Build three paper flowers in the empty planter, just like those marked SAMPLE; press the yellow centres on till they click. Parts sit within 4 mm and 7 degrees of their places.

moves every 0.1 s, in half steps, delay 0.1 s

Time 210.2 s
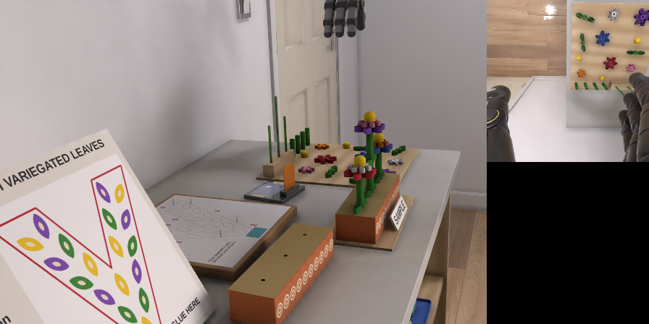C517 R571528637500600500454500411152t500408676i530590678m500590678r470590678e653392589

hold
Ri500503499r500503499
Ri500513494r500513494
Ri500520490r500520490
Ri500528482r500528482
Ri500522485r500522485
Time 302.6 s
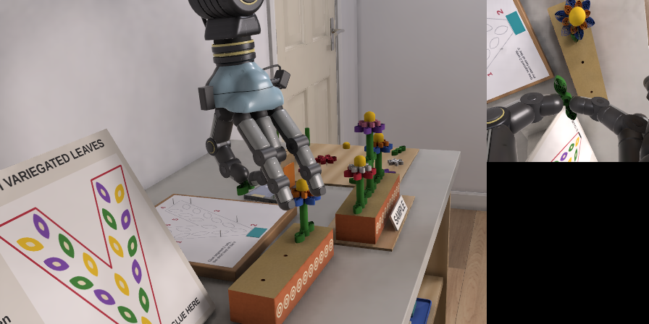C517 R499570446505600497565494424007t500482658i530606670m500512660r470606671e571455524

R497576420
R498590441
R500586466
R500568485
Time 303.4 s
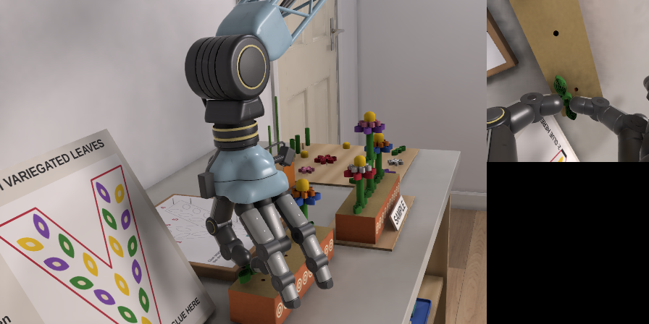C517 R499592432504600496565495424007t500482658i530606670m500512660r470606671e568473510

hold
hold
R513504495
R524510491
R522514491
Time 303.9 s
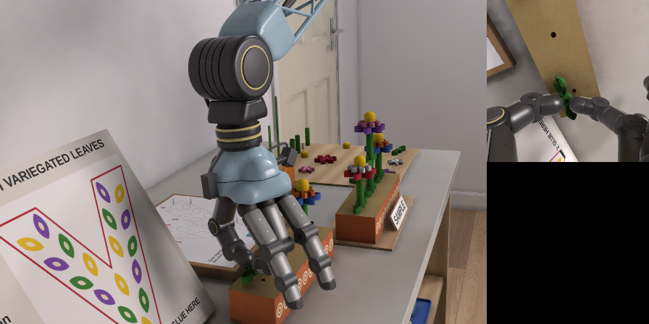C517 R501593431504600496565495424007t500482658i530606670m500512660r470606671e568472510

R511512496
hold
hold
Rt500502499m500497499
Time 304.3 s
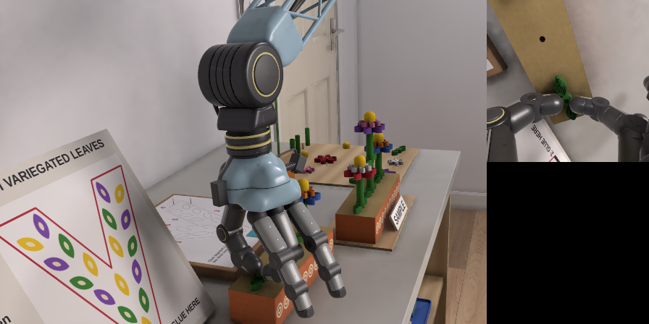C517 R502595430504600496565495424007t500482658i530606670m500512660r470606671e568472509

R501500502t500501500m500499500
Rt500499500m500501500
hold
Rt500498500m500502500
R500496500t500498500
R500480500t500496500m500504500
R501458502t500494500i500508495m500508500r500508495
R501430513i500512493m500508500r500513491
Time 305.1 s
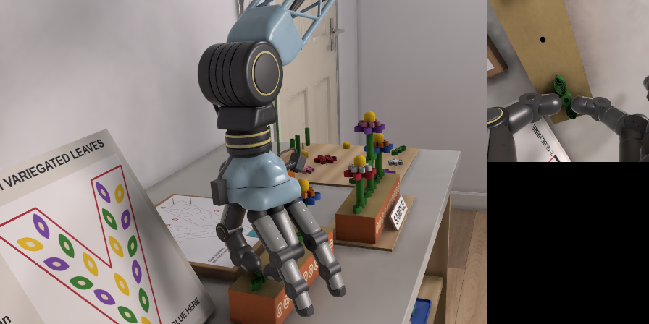C517 R502593430504600496565495424013t500479658i530606670m500515660r470606671e569470510

R503410525499498498500t500497500i500512492r500515490
R502404544i500511492r500511491
R504412565i500507494r500507494
R505428588i500506495
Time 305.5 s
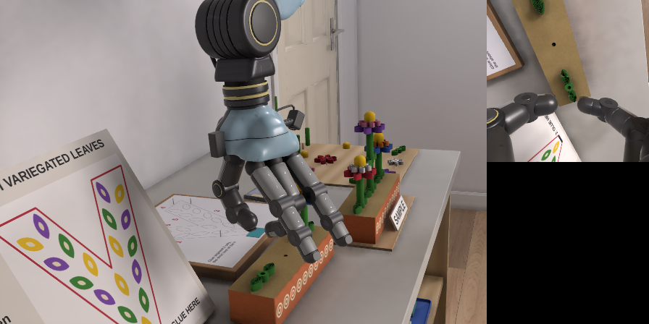C517 R503575437504600496566494425024t500475658i530621661m500522660r470621660e572456519

R506446603499498498500r500503498e513440587
R507466611i500503497
R507480616i500501499
R507490617i500501499
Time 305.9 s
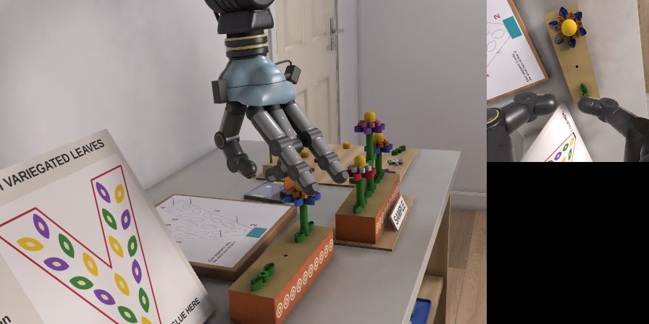C517 R504565458504600495567494426024t500475658i530624658m500522660r470625657e575444536

R507494617499498498500i500502498
R507494617
R507494617
R507494616
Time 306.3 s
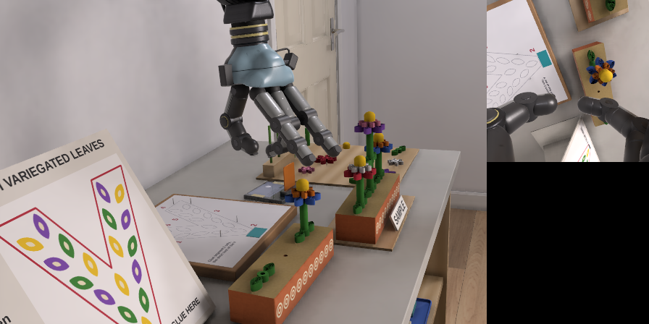C517 R506564482504600495567493427024t500475658i530623659m500522660r470625657e579436553

R507496616501498497500
R507496616
R507496616
R509496617500500500500
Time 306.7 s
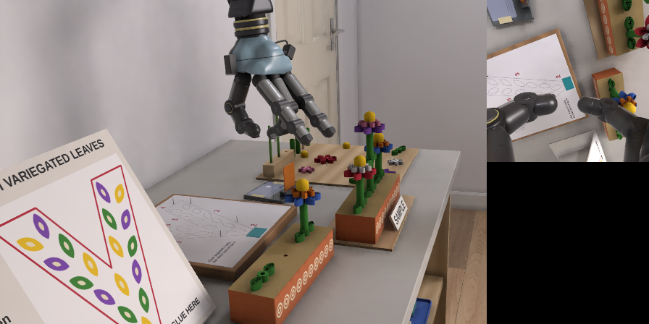C517 R507563505505600495568493427024t500475658i530623659m500522660r470625657e585432567

R507494617500498500500
R507494617
R507496616499498498500e527496569
R506496614e529498568
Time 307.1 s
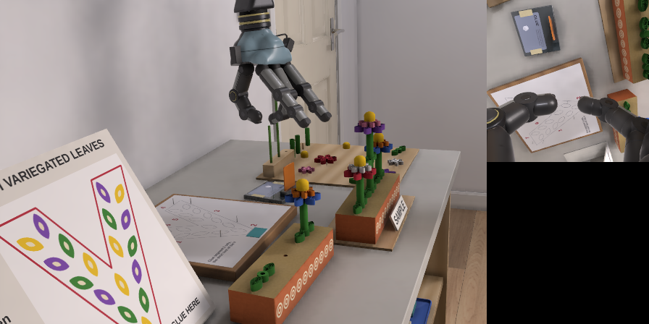C517 R509562530505600495569493428024t500475658i530623659m500522660r470625657e591429581

R507496616e529498564
R508498615
R508500615
R508508615500498500500
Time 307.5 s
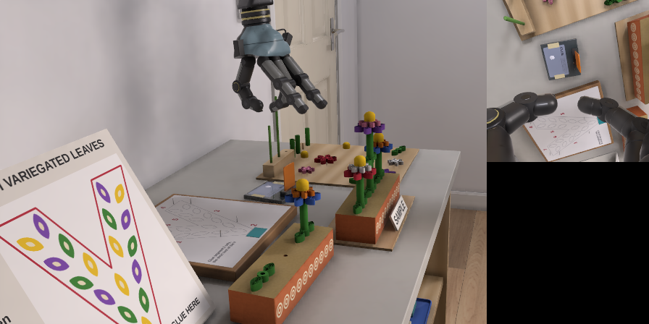C517 R511561553505600494569492428024t500475658i530623659m500522660r470625657e597429594

R507520611
R506538598499498498500
R504552582
R503554551
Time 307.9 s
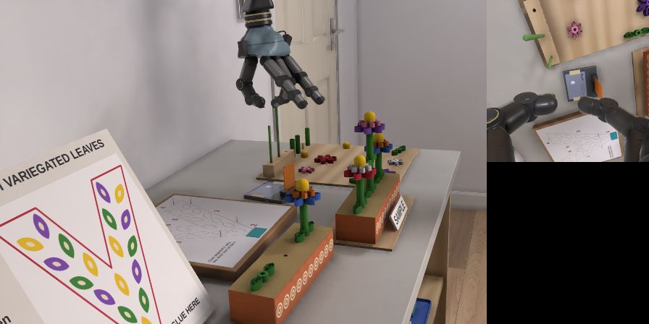C517 R512567575506600494570491430024t500475658i530623659m500522660r470625657e600434605

R501546525
R501526504503498501500
R500510500
hold
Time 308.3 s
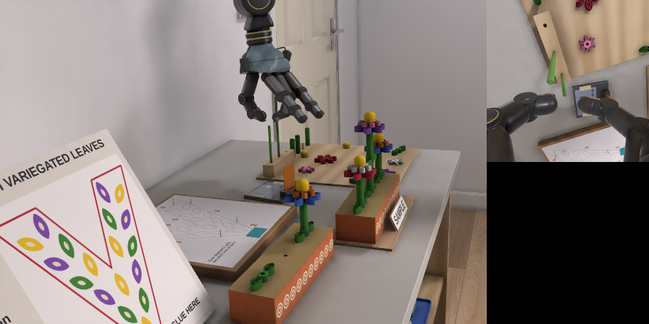C517 R512575580506600494571492430024t500475658i530623659m500522660r470625657e598437606

hold
R500522500t500502500i500502498m500498500
R498544501t500505500m500495500
R498552501m500495500
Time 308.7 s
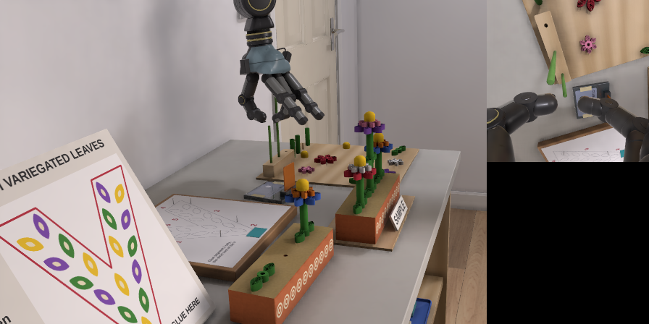C517 R512577580506600495571492430023t500475658i530622659m500522660r470625657e596439606

R498540501t500505500m500495500
R502520499m500495500
R500506500t500503500m500495500
Rt500504500m500495500
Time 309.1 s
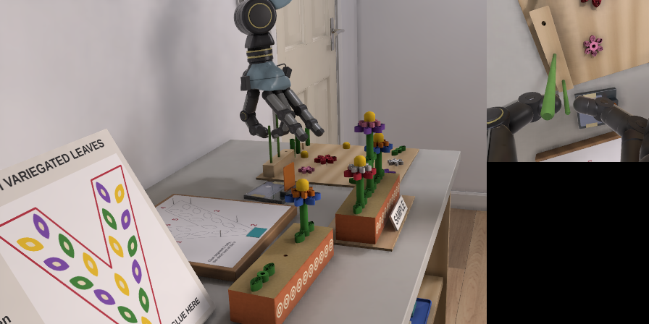C517 R512584580506600495571492430012t500480658i530622660m500516660r470625657e594442607

Rt500504500m500495500
Rt500504499m500495500
Rt500505499m500495500
Rt500501499m500498499
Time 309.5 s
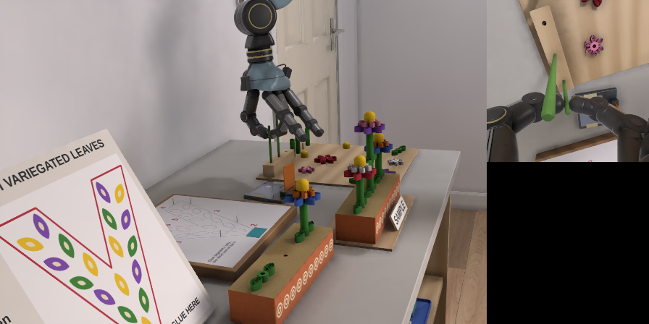C517 R512584580506600495571492430003t500484659i530622660m500511661r470625657e594442607

Rt500503497i500501499m500494496r500497502
R500498500t500505496i500496503m500490493r500493506
R500482500t500506496i500493506m500489493r500493506
R500464500t500507497i500492506m500489494r500492506
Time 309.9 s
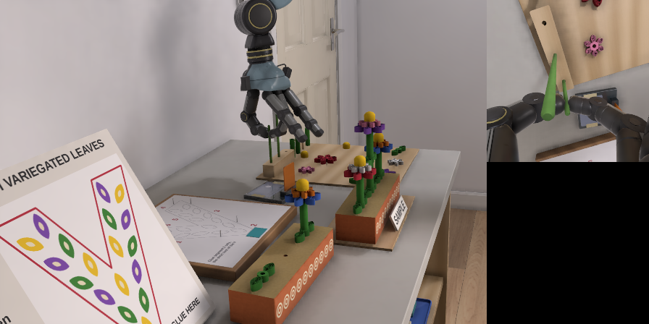C517 R512584580506600495571492430001t500485657i530618663m500509659r470621660e595442607

R502448499i500494504r500492506
R500444494i500495503r500492506
R494452472i500494504r500492505
R486464443499498498500i500493504r500492505
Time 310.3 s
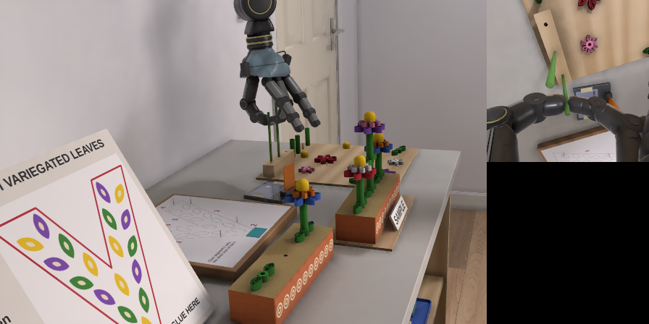C517 R512574579506600495571492430000t500485657i530610669m500509659r470612667e598436605

R482478415499496498500i500493504r500492505
R477486397r500492505
R477492391500498500500i500495502
R475492387500498500500
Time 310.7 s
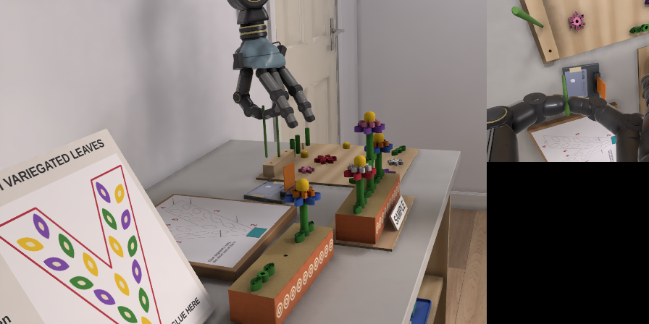C517 R508569561506600494572492431000t500485657i530602673m500509659r470602674e592435595

R476492389500496500500i500495502r500499500
R476492389i500495502
R476492389e467516444
R478492388500498500500r500497501e467518444
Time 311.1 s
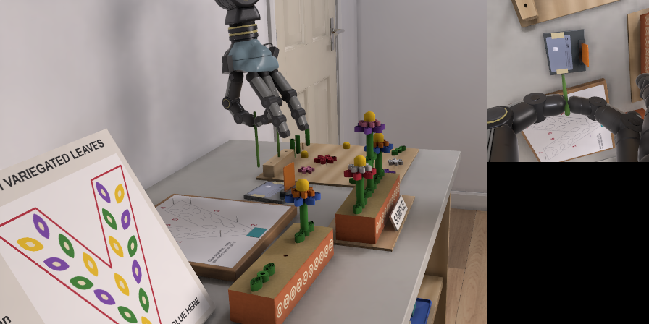C517 R502568538507600495573491433000t500485657i530596675m500509659r470599675e585438583

R480492390498496501500
R483490386499496503500
R488490387r500497501
R490490386500498500500
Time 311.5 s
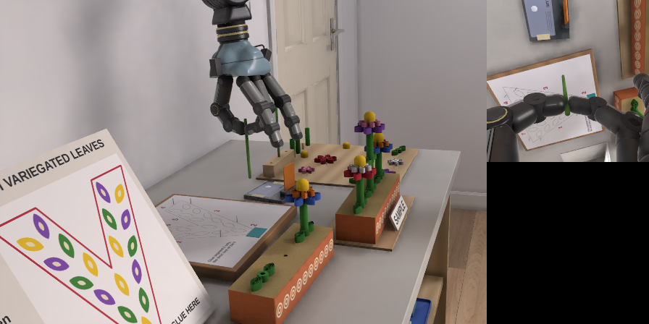C517 R498566515506600495575492434000t500485657i530595676m500509659r470597675e579440570

R490492388500496500500
R492492387
R497490387
R501492386498496501500
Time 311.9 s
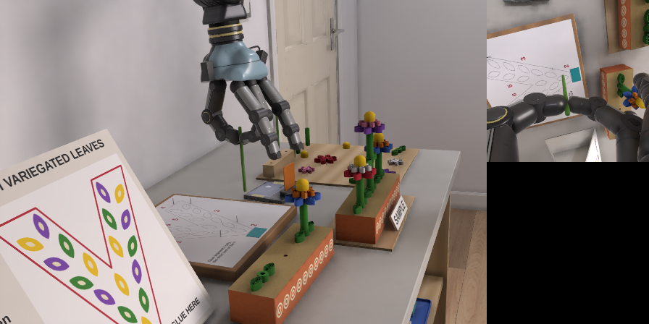C517 R497564492507600495576492435000t500485657i530595676m500509659r470594676e575444555

R503492387
R505492386
R505490386501498502500
R507492386501496502500
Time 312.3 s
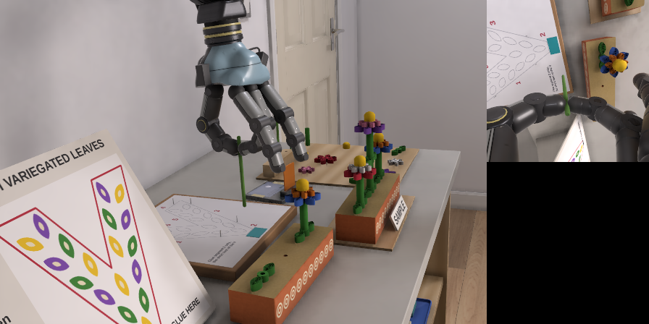C517 R497562468507600495577491437000t500485657i530595676m500509659r470594676e572448539

R505494386
R506498388500498500500
R505510393498498501500
R506520401498496501500
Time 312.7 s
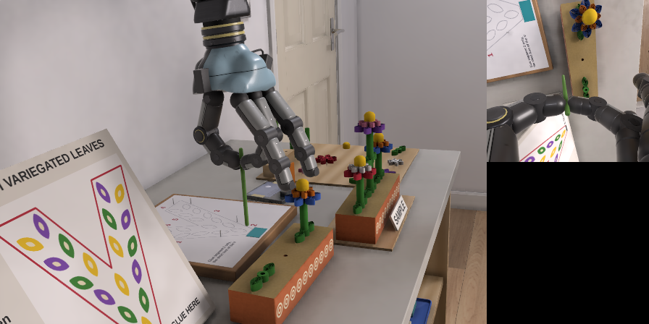C517 R498562445507600495578492439000t500485657i530595676m500509659r470594676e571456522

R503530432
R503532464501498502500
R500522489
hold
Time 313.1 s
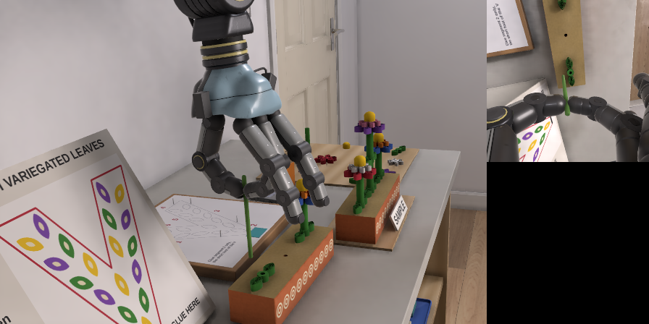C517 R499568432507600496580492440000t500485657i530595676m500509659r470594676e570462514

hold
hold
hold
hold
R513504495498500501500
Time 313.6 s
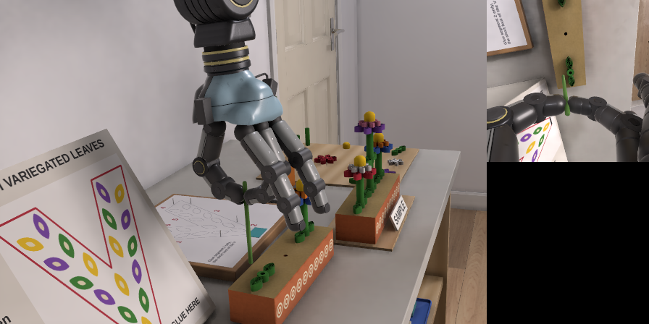C517 R499568432506600495580492440000t500485657i530595676m500509659r470594676e570462514

R524508491e499494509
R523510493
R514508497
R506506498
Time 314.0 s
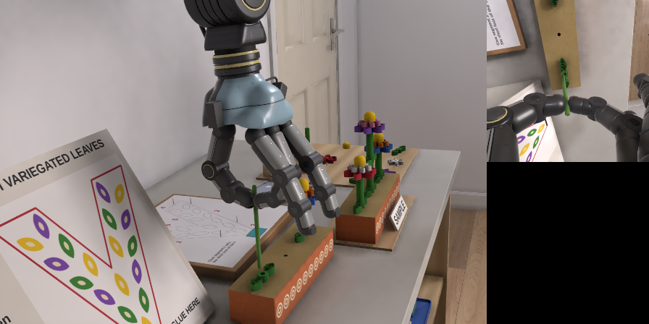C517 R502570431506600495580492440000t500485657i530595676m500509659r470594676e570461515

R504502499
hold
hold
hold
hold
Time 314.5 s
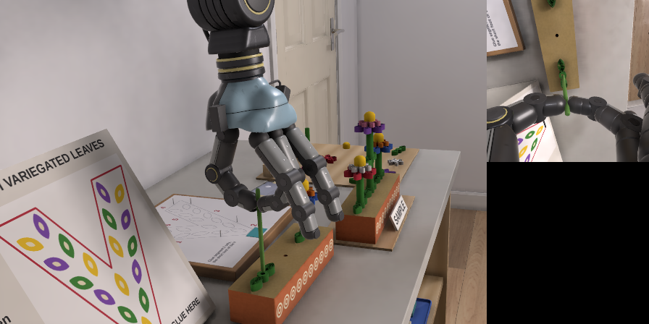C517 R503570431506600495580492440000t500485657i530595676m500509659r470594676e570461515

hold
R498502501
R498504501
R498508501
R500510500
R500512500
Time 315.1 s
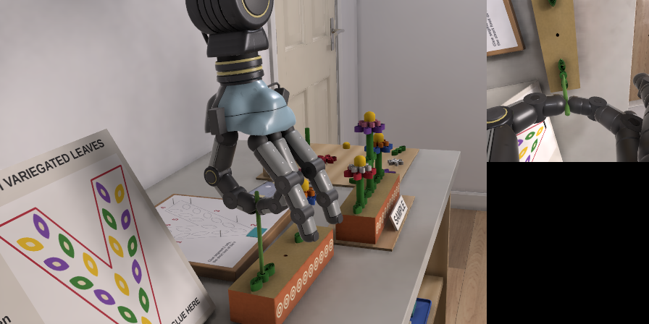C517 R502572431506600495580492440000t500485657i530595676m500509659r470594676e570462515

R500512500
R500510500
R501510502
R501510502
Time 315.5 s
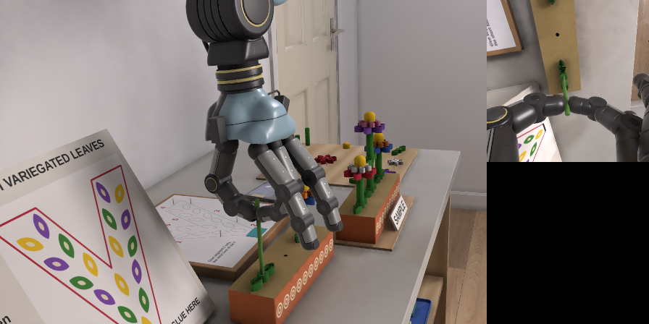C517 R502574430506600495580492440000t500485657i530595676m500509659r470594676e570463515

R501510502
R500510500
R502510499
R500512500
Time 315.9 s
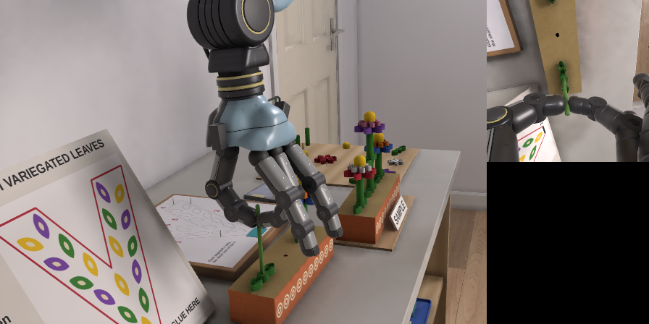C517 R502577431506600495580492440000t500485657i530595676m500509659r470594676e569464514

R501512502
R501512502
R501510502
R500510500
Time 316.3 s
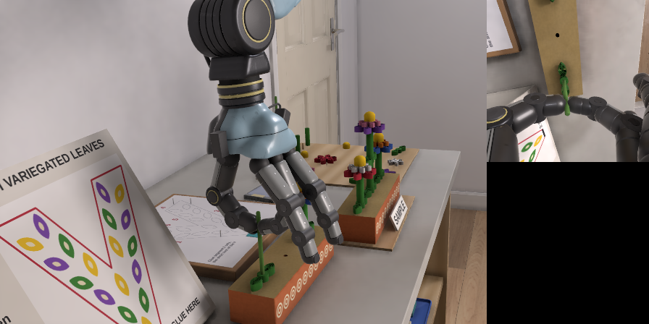C517 R502579431506600495580492440000t500485657i530595676m500509659r470594676e569466514

R500512500
R502512499
R503510501
R501510502
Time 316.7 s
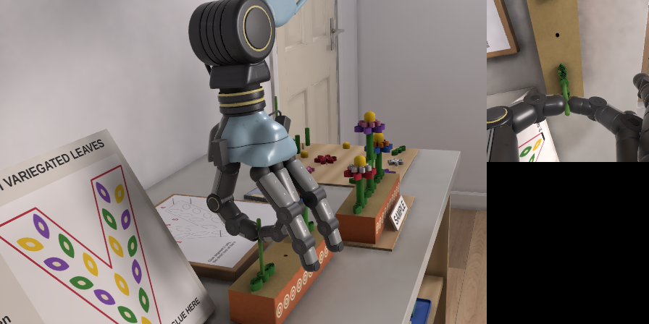C517 R502582431506600495580492440000t500485657i530595676m500509659r470594676e569467514

R500508500
R500504500
hold
R501500502
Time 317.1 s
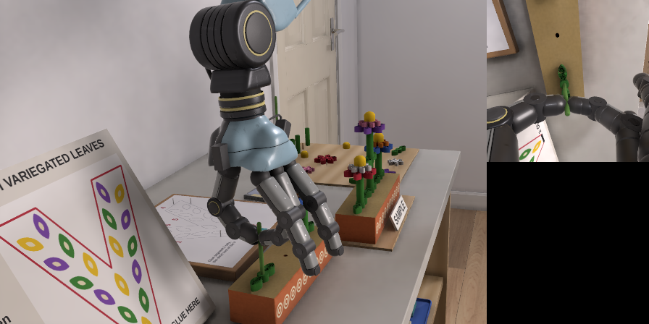C517 R502582431506600495580492440000t500485657i530595676m500509659r470594676e568468514

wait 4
R500498500t500505498m500490495
Rt500502499m500496498
Rt500499500m500499500
Rm500501500
hold
R500496500t500499499m500501499
R501480502t500498499m500502499
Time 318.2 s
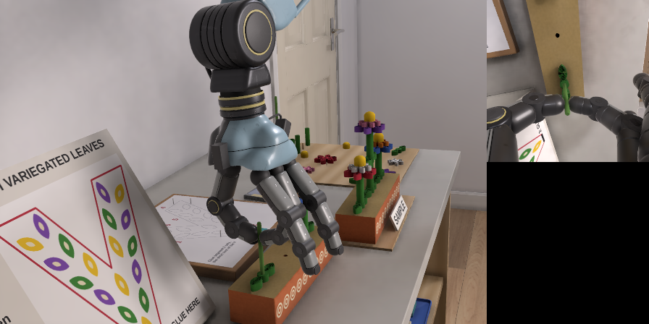C517 R502582431506600495580492440004t500484658i530595676m500511660r470594676e569467514

R502460506500502500500t500493500i500507497m500508499r500507497
R503434525500504500500t500490500i500516491m500512500r500516491
R507422545500504500500t500490501i500517491m500511501r500517491
R508424574500504500500t500495500i500516490r500516490
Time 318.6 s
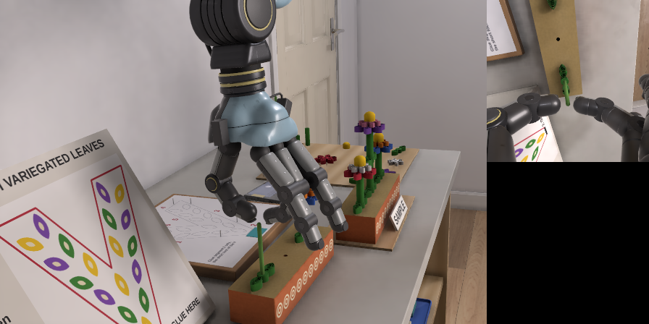C517 R503571435506600495578492439022t500476658i530608669m500521659r470607670e571458519

R513440594500506500500i500514490r500514490
R513460609i500511491r500512491
R515474615499506498500i500508493r500509493
R515484616501506497500i500505496r500505496
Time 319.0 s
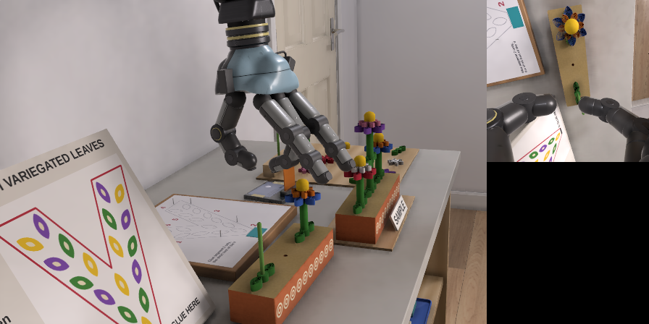C517 R506561456505600494576492436026t500474657i530622659m500524660r470623658e575444535

R515490616
R515492616502504499500
R515494616502506499500
R515494616501506497500e527470580
